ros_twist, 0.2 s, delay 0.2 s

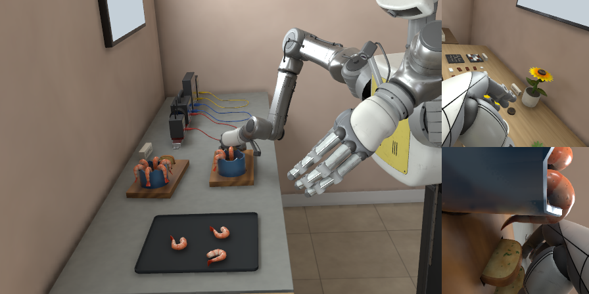R 434 -701 42, -15 -75 -64, 98 -21 2, 40, tips 12 9 134, 16 83 135, 7 47 71, -11 46 62. L 461 413 447, 65 -39 -65, -49 -87 3, 104, tips 9 10 133, 25 -112 135, 6 -113 135, -11 -113 131. Camera 675 1113 756, -10 -93 -36, -99 13 -7

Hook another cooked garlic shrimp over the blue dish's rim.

right_twist: {linear: {x: 0.000, y: 0.000, z: 0.000}, angular: {x: 0.00, y: 0.00, z: 0.00}}
right_gripper: {position: 0.052}
right_thumb: {thumb_x: -0.001, thumb_y: -0.006, thumb_z: 0.000}
right_index: {index_x: 0.000, index_y: 0.038, index_z: -0.001}
right_middle: {middle_x: 0.000, middle_y: 0.000, middle_z: 0.026}
right_ring: {ring_x: 0.000, ring_y: -0.005, ring_z: 0.030}
left_twist: {linear: {x: 0.000, y: 0.000, z: 0.000}, angular: {x: 0.00, y: 0.00, z: 0.00}}
left_gripper: {position: 0.104}
left_thumb: {thumb_x: 0.000, thumb_y: 0.000, thumb_z: 0.000}
left_index: {index_x: 0.000, index_y: 0.000, index_z: 0.000}
left_middle: {middle_x: 0.000, middle_y: 0.000, middle_z: 0.000}
left_ring: {ring_x: 0.000, ring_y: 0.000, ring_z: 0.000}
